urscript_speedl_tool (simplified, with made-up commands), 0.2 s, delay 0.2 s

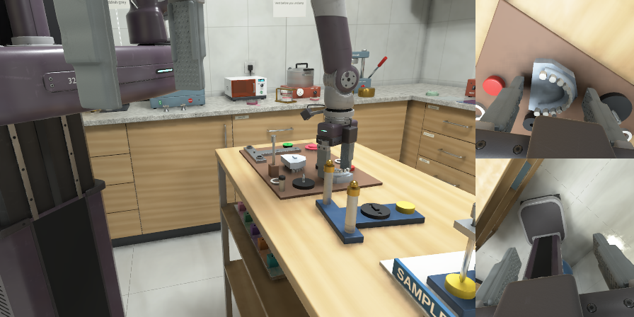R -69 22 256, 0 100 0, -44 0 -90, 94. L 237 292 741, 1 100 0, -82 0 -58, 76. Base. Camera 1187, -1 33 95, 100 3 0

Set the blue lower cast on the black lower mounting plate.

right: speedl(in_tool([-0.002, 0.001, 0.000, 0.00, 0.00, 0.00]), a=5)
right: rq_move(0)
left: speedl(in_tool([0.000, 0.000, 0.000, 0.00, 0.00, 0.00]), a=5)
left: rq_move(48)
set_base([0.000, 0.000, 0.00])
